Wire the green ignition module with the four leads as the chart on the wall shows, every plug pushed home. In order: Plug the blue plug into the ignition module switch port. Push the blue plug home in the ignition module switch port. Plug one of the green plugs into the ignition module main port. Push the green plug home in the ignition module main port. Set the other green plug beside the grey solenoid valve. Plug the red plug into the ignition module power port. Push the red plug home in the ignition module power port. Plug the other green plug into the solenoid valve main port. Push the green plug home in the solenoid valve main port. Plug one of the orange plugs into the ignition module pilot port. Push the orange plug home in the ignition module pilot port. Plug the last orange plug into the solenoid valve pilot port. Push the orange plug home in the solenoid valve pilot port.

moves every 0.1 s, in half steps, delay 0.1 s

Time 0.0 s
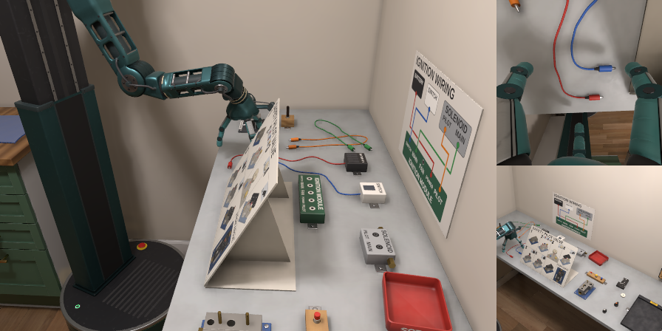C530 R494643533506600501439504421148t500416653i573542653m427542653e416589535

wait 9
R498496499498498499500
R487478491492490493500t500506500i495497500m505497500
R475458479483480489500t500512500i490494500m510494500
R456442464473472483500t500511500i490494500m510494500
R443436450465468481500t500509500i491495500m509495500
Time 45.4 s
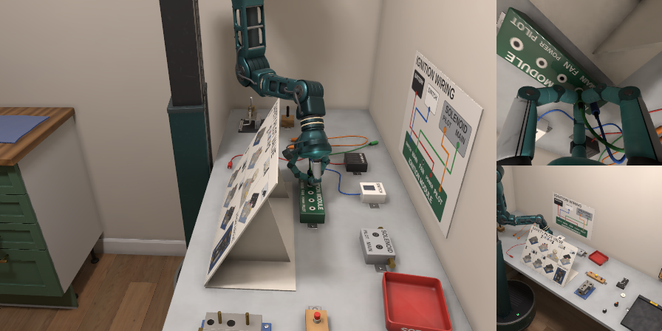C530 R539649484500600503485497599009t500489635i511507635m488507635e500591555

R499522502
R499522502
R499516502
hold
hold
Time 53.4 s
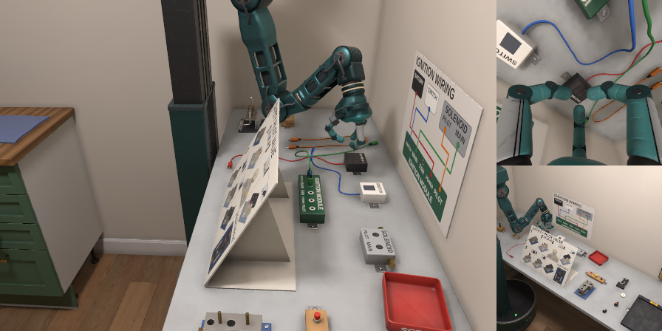C530 R570634511502599514474486596026t500479637i519511636m481511637e521617545

R523470520494504481500
R535452533493506471500
R539446542494506465500
R543450555497508464500
R545460568502510462500
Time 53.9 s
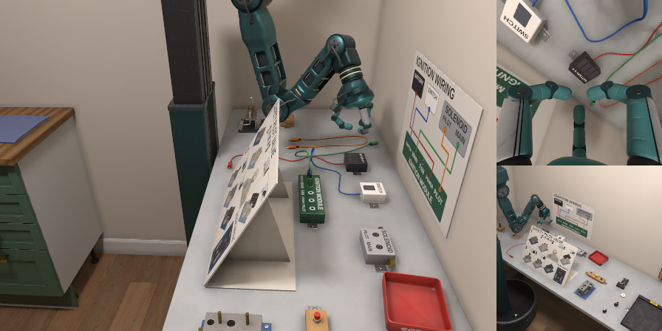C530 R578624518523597509476496597026t500479637i519511636m481511637e521618547

R544484579510514469500
R537518586516516479500
R532546588518518487500
R526564585523518492500
R526568578525520491500
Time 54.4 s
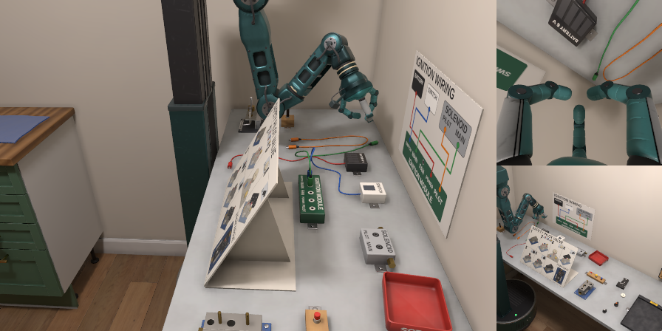C530 R588626540544589514489490599026t500479637i519511636m481511637e515619554

R525568571528520490500
R522564555524518490500
R519560536517512493500
R514546521509506496500
R507524508
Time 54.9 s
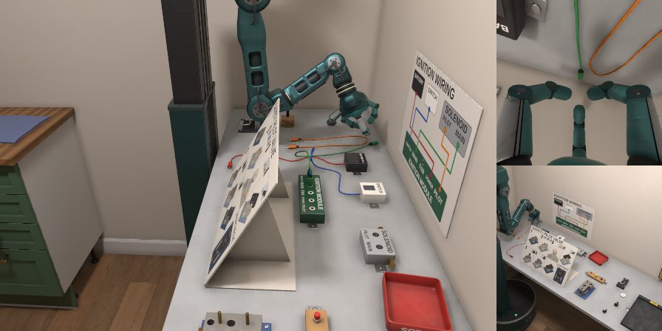C530 R594643554552582523502472596026t500479637i519511636m481511637e506620556

hold
hold
R513520505501500498500
R528542511502500496500
R537552516502500496500
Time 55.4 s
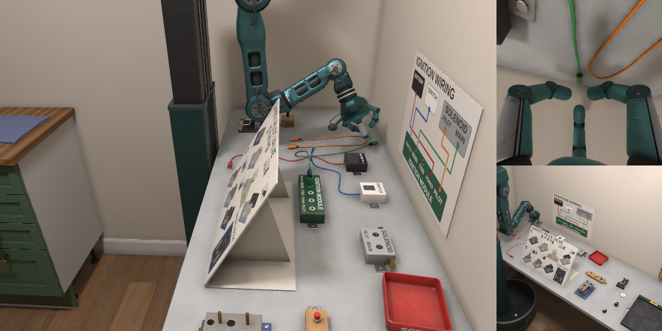C530 R596647556553581524502471596026t500479637i519511636m481511637e505620556

R534550516502500496500
R529542514502502496500
R522532510
R515520506
R507512504
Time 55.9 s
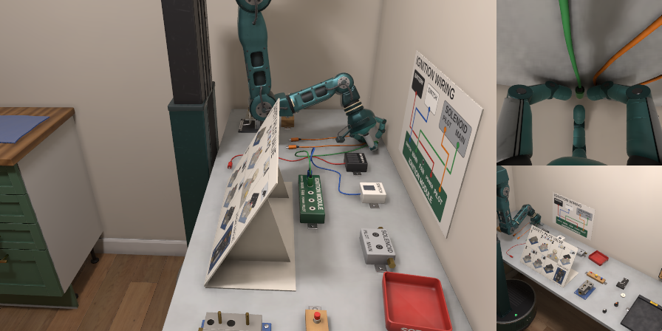C530 R604658559555580524502469595026t500479637i519511636m481511637e508620556

R504506502i500500501
hold
hold
Rt500505500i497498501m505497500
hold
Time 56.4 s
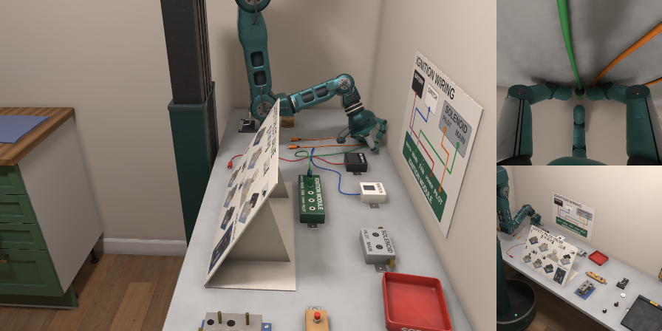C530 R605658559556580524502470595025t500479636i518510636m482511637e509620556

R500506500t500505500i496498501m505497500
Rt500504500i496498500m505497499
Rt500504500i496498500m505497499
Rt500499500i501500500m505497500
R501504498m504498500
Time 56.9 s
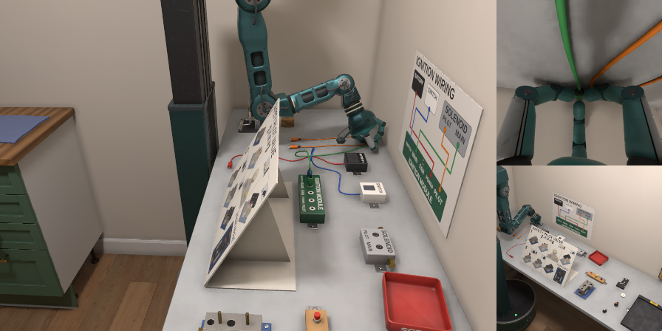C530 R605659559555580525502469595012t500485637i514508637m490506636e509620556

Rt500501499i499499499m501500499
Rt500504498i495497498m503498498
Rt500505498i494497497m503498497
R498500499m504498497
R500494500t500505497i494496496
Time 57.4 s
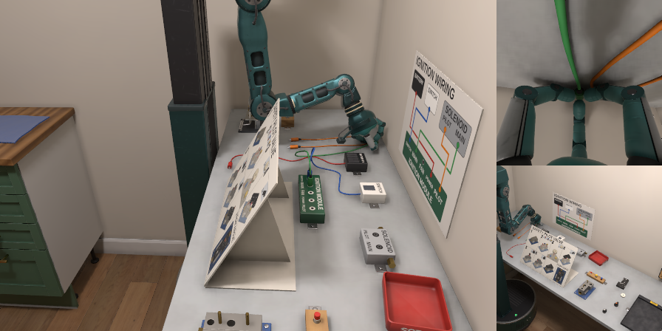C530 R605659559556579525502469595011t500485637i514508636m492505635e509620556

R501482498i493496496m503498498
R501470498i494497497m501499500
R500456500
R500444500
R500432500
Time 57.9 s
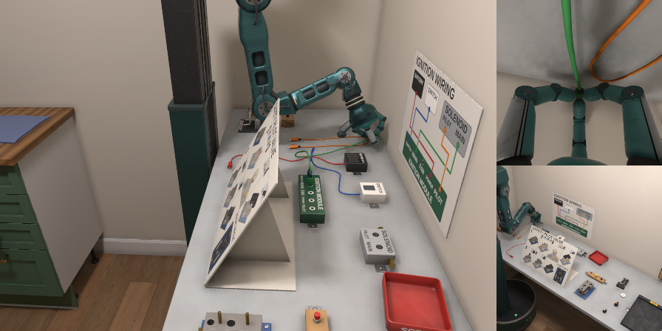C530 R605651559556579524502470595009t500485637i514508637m494503633e510620556

R500432500
R502454501
Ri493496495m501499499
R500498500i494497496m501500500
hold
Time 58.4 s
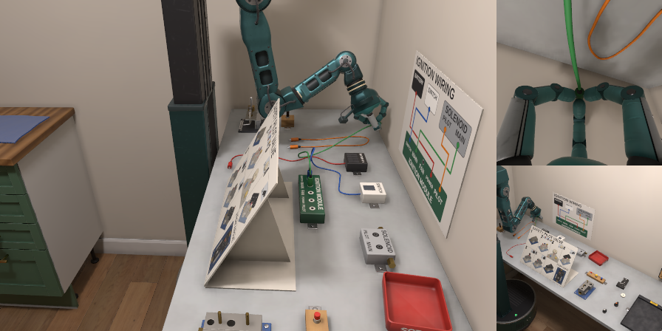C530 R605640559555580524502470595008t500485637i514508637m494503633e515619557

hold
hold
R488470484490496497500
R475442466479492493500
R468426446471494491500
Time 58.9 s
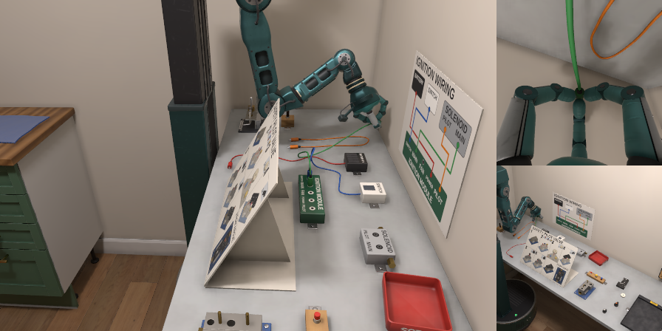C530 R603636557556580522500474597008t500485637i514508637m494503633e514619557

R469430433467496493500i493496496
R472438418468502496500t500505497i493496495
R477448410469506499500t500506496i492495494m502499499
R482460404470508502500
R485468398468510505500
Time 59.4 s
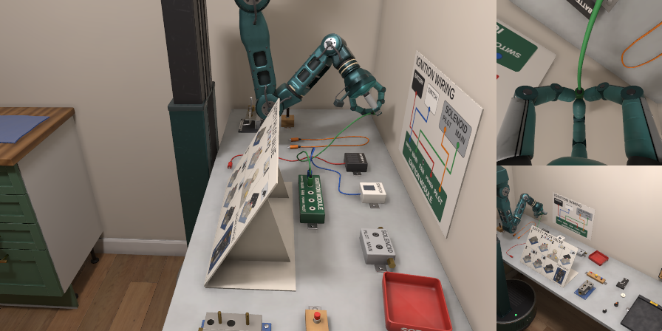C530 R596620537559581500499501600008t500485637i514508637m495503633e513619556

R486478397468514508500
R489484396472514510500
R490490394474514513500
R488492393473516515500
R485496394475516516500
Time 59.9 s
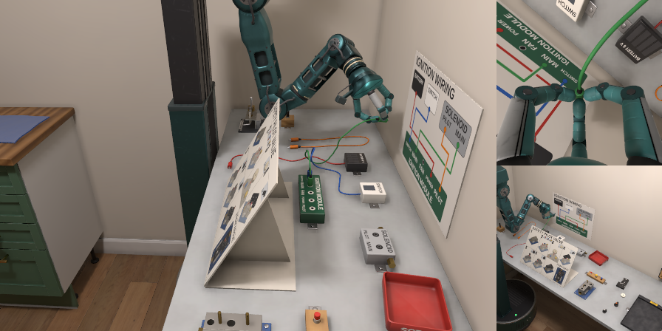C530 R592616509550582473508526596008t500485637i514508637m495503632e518619552

R484500396479514518500
R482502395480512521500i492495494m500500501
R479504393481512522500
R478508394483512523500
R475512395485512524500
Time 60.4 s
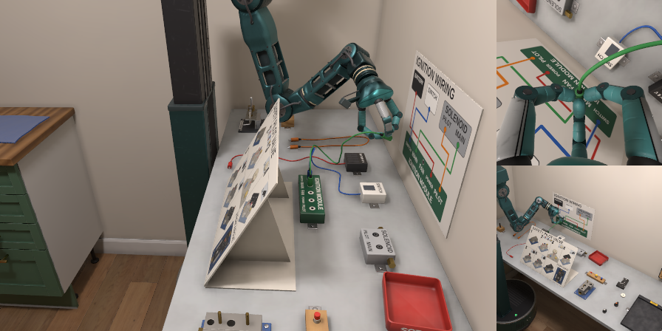C530 R587616481531583454513544589008t500485637i514508637m495503633e523617546

R472514398487510525500
R469516399490510526500
R469518399492508527500
R466522399494506528500
R465526401497504530500
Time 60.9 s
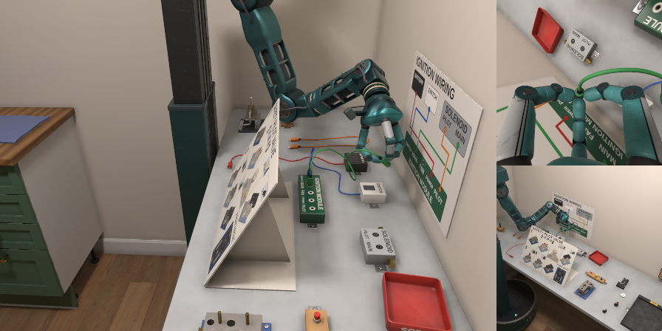C530 R578620454507583445508555583008t500485637i514508637m495503633e529614536

R466528404501504532500
R471530411504500534500
R478530420508498536500
R488532434509494537500
R499532447513492534500t500507496i491495494m502499499
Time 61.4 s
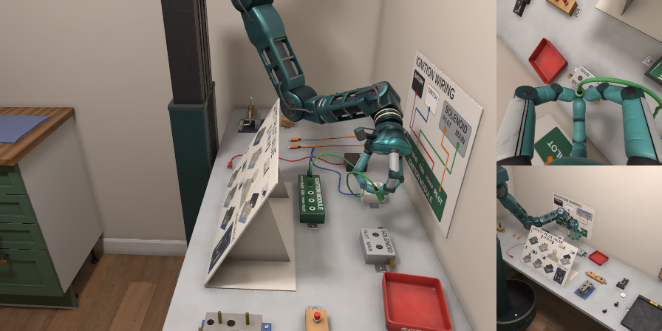C530 R570627431481583448492552585008t500485637i514508637m495503633e534607523

R512532466514488533500
R520530477515488531500
R525534491515488527500
R526536498515488522500
R519538503510490515500
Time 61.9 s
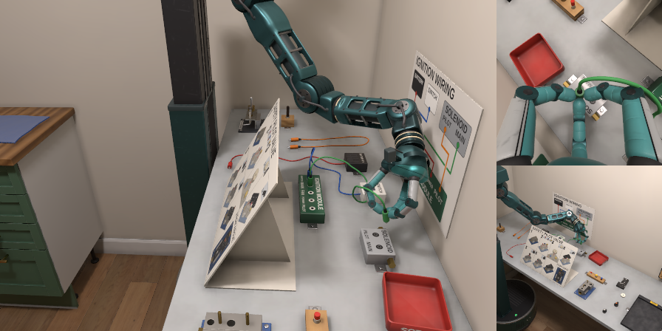C530 R573636424462581456471535589007t500485637i514508637m496502632e542597513

R510536503507494508500
R504524502503496504500t500506496i492495495m501499500
Rt500505497i493496496m500500501
hold
Ri493496495
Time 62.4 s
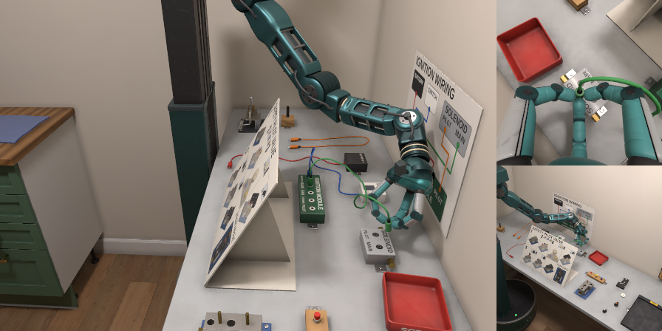C530 R575642424459581457465530589007t500485637i514508638m496502633e546593511

R500502500t500506496i492496495
R494504494m501500500
R486506488
R482508483
R482510483
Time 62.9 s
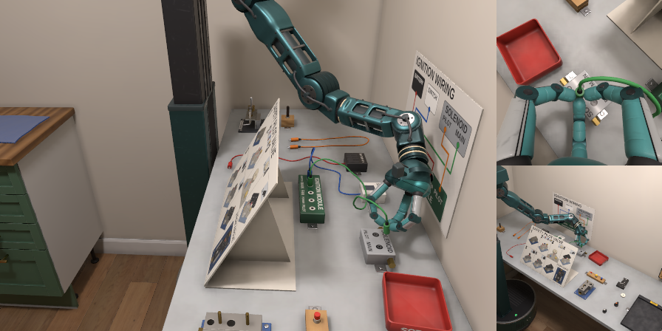C530 R573642423459581457465530589007t500485637i514508638m496502633e545593511

R482508483
R483510486
R490518492
R496524498
R500520500
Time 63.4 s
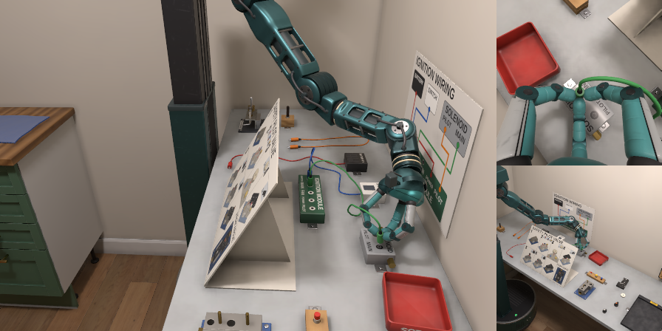C530 R569646420459581457465529589007t500485637i514508638m496502633e543593508

R500514500
R501508498
R500506500503502499500
R502502501510506490500t500507496i491495494m501499500
R504502502517510482500i490494493m502499499
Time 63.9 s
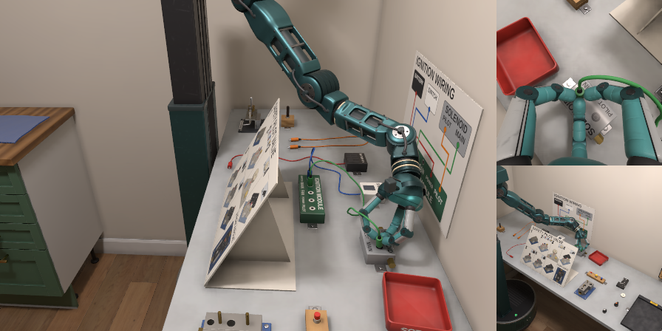C530 R569648419459581458466529590007t500486637i514508638m496502632e544591507

R505500503521512478500t500508495m503498499
R505500503522512476500
R505498503523512474500
R507498504522510476500i489494492
R505498503521510475500
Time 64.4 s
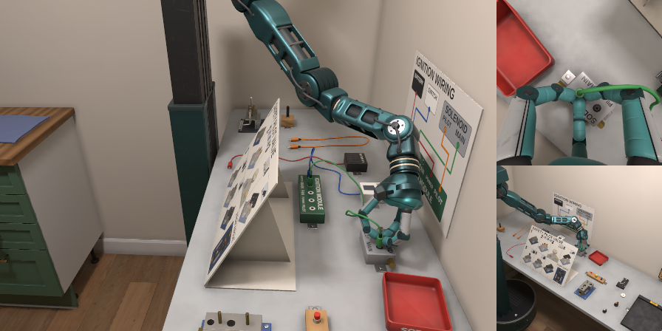C530 R570648420474594478481517597007t500486638i514508638m497502633e543588502

R505500503521512475500
R502500501520514472500
R502500501519512474500
R500504500511506483500
R502508501
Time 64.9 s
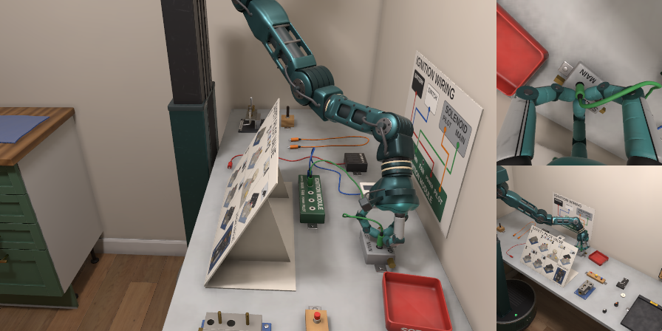C530 R572648421495600496493503600007t500486638i515509638m497502634e539585497

R502510501i489494493m502499498
R502510501t500509495i488493493m502499498
Ri488493492
hold
Rm502499498
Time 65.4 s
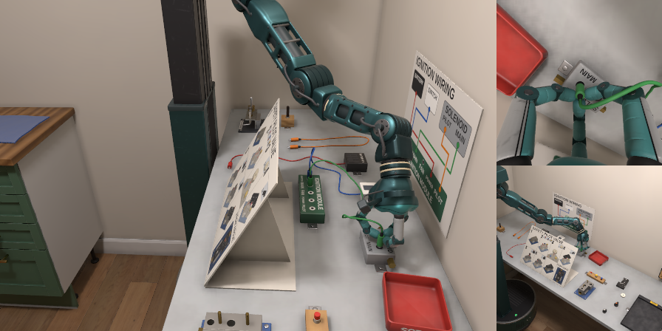C530 R572648421496600497493503600007t500486638i515509638m497502633e538584496

hold
Rt500510494i486492491m504498497
R502510501t500514490i481489485m508495492
R502512501t500515489i479488484m510494491
R502514501i479488483
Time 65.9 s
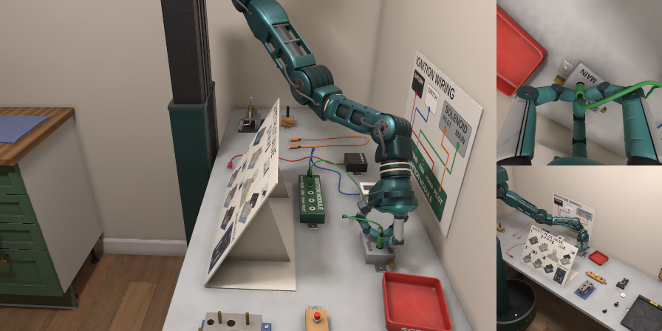C530 R572649421496600497493503600001t500488636i511507636m499501631e538584496

R499508497t500512492i486492490m508496494
Rt500508495i491495495m504498497
Rt500504501i498499503m501500504
Rt500505500
R498502499t500506499i497498501
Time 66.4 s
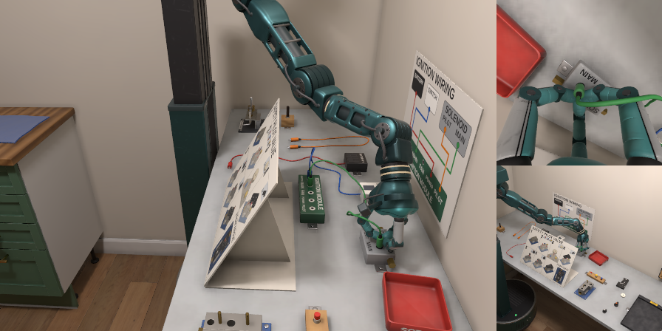C530 R572650421496600497493503600000t500489638i510506637m498501635e538584496

Rt500508497i495497499m502499501
R498498499t500509497i494496498
R500490500
R500484500t500510496i493496498
R499480497i492495497
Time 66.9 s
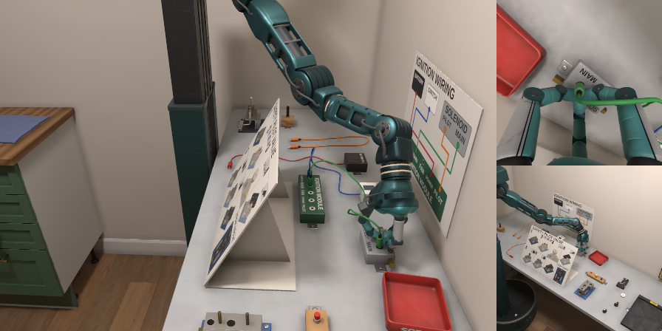C530 R572649422496600497493503600000t500490641i509505640m497502638e538584496

R498484499
Rt500509493i492496494m507496495
Rt500513490i488493489m511493490
Ri487493489m512493490
Rt500513490
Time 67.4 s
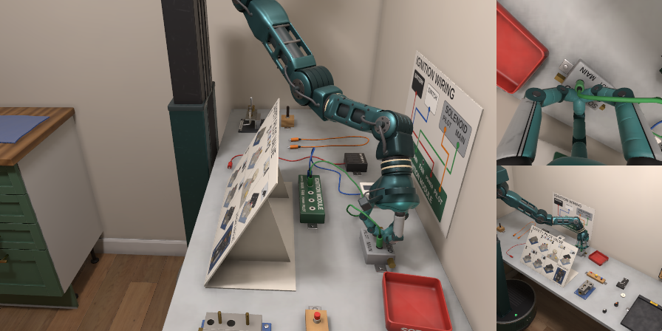C530 R572647421496600497493503600000t500492641i507504640m496502639e538585497

R496500495t500512491i489494491m511494491
R487504491t500511492i490494492m510494492
R479508484i491495492
R477510483
R482510488i490494492
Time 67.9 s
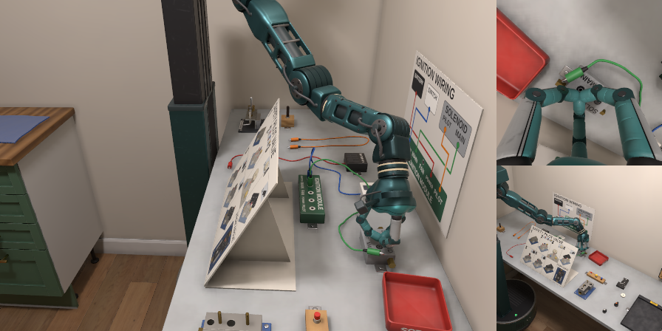C530 R569648419496600497493503600000t500492641i507504640m496502639e537584495

R491512495t500512491i489494491m511494491
R498512499t500504495i496498497m500500497
R500512500500502500500
R500510500
Rt500506495i494497496m504498497
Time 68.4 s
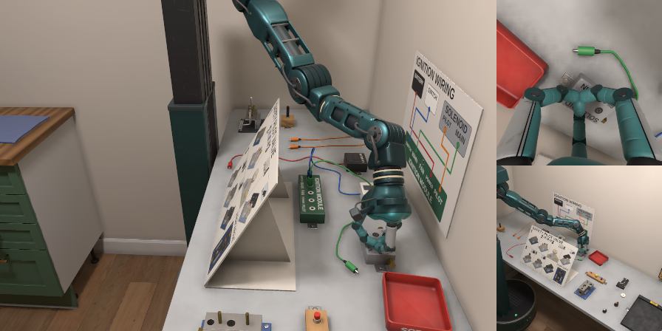C530 R567651418496600497494502600000t500492640i507504639m494503638e536583494

R502500501
R505496503
R508494507
R508492507t500505496i495497496
R506494506
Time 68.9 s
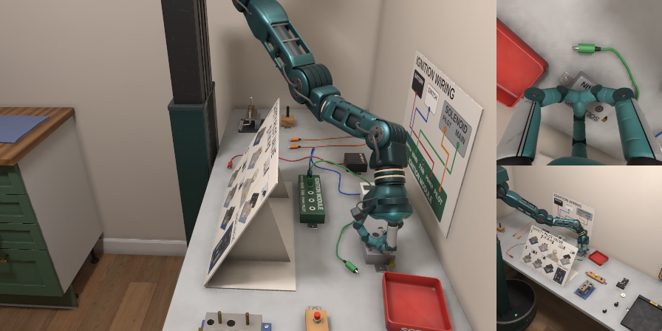C530 R568650419496600497494503600000t500492639i507504639m494503637e537583494

R506494506
R507496504
R508496507m504498497
R506496506t500504496
R506498506
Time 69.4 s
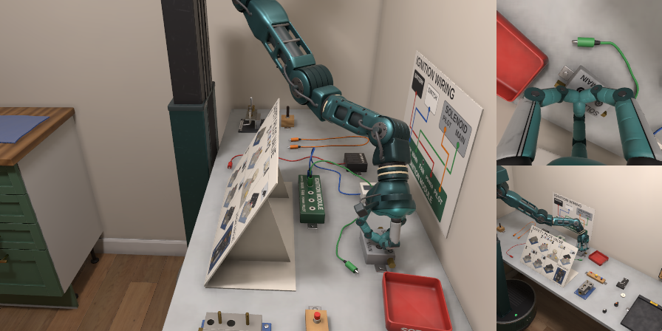C530 R570649420496600497494503600000t500492639i507504638m494503637e538584495

R507498504
R507500504t500505496
hold
Ri496498496
R500500500t500504496m503498497
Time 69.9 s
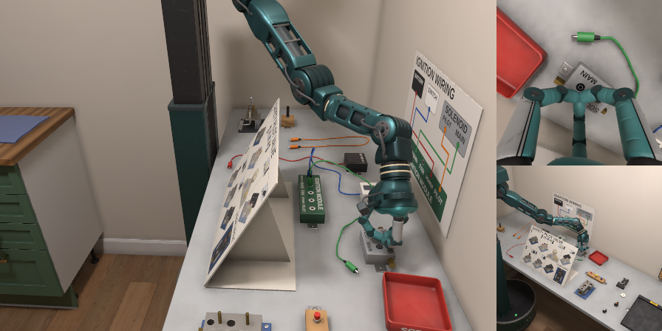C530 R571649421496600497494502600000t500492639i507504638m494503637e538584496

R499504502
R499506502
R500506500
R500504500
hold
